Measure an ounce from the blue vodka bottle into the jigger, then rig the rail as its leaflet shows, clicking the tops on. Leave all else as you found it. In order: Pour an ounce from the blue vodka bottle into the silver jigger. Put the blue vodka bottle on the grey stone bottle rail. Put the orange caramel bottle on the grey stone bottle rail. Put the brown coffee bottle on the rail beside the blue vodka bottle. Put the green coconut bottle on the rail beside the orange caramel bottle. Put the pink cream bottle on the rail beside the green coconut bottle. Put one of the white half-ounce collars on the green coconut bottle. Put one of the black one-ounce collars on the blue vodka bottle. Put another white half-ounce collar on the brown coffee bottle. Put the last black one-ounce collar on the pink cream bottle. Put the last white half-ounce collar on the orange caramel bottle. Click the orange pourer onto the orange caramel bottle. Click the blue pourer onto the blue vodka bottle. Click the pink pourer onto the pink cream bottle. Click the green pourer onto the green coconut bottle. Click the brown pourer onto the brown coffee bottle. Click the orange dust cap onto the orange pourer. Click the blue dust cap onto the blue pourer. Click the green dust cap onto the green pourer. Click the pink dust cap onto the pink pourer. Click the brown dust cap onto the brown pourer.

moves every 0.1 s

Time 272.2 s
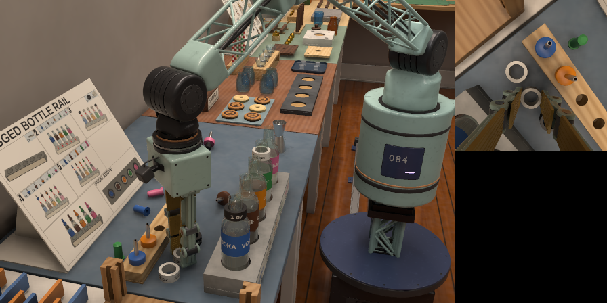C527 R478661459500600500450500587039e552530537

R500499500
R500493500
R500484500
R500472500
R500462500
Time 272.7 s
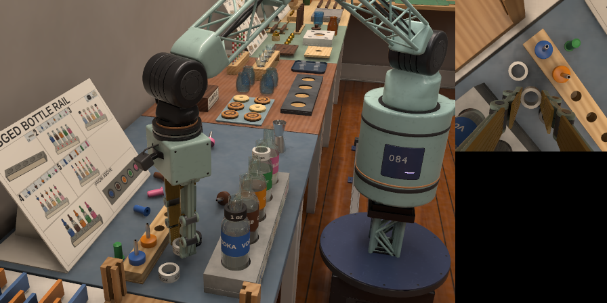C527 R478653459500600500450500587039e554527539

R501455501
R501454501
R502454500
R504455500
R510456501
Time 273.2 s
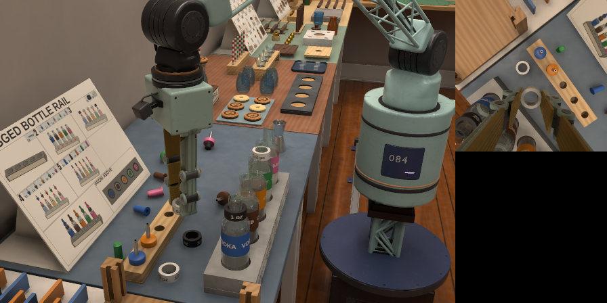C527 R479628459500600500450500587039e558517543

R516457502
R525462503
R532468504
R538476505
R542482505
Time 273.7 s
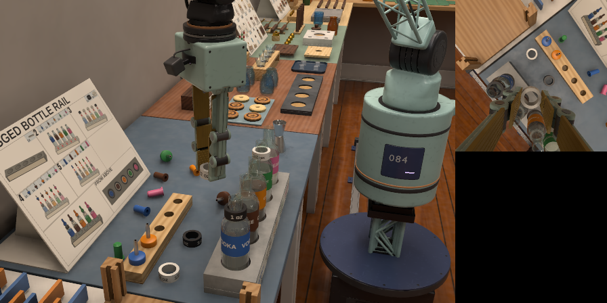C527 R495611461499600499450500587039e569501548

R543487506
R539490505
R527499503
R515507502
R505508500
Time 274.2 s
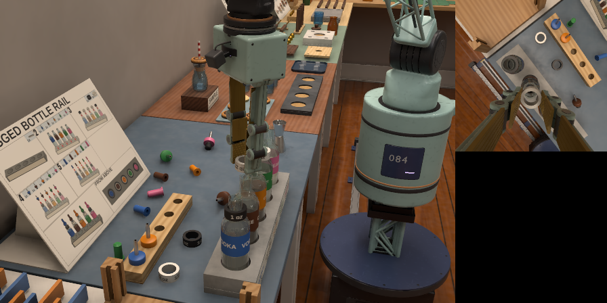C527 R510610463499600500450500587039e580490552

R501503500
hold
hold
hold
R500502499
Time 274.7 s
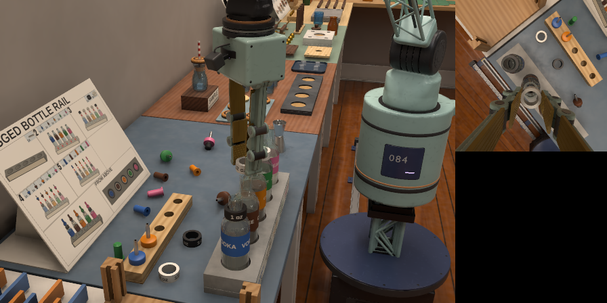C527 R510610463500600500450500587039e580491551

R500505499
R500506499
R500506500
R500505500
R500506499
